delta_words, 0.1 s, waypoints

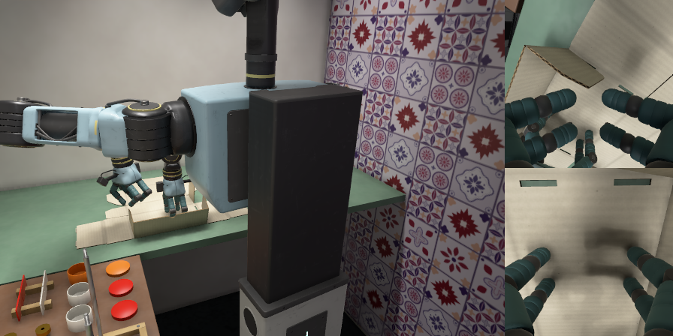R -245 591 1053, 0 100 0, 41 0 -91, 76, tips 18 -46 131, 19 46 131, -19 46 131, -19 -46 131. L -356 523 983, 11 99 -1, -83 10 54, 20, tips 19 18 110, 19 -18 109, -19 -18 109, -19 18 109. Base. Camera 607, 1 37 93, 100 -1 0

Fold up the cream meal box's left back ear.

R right 1 down 13 near 1 tipaway 0 close 15t500503500i500496501m500495501r500502501 L left 43 away 36 tipnear 2 ccw 30 tipright 6 close 1i500500501m500500500r500500501 B500500500
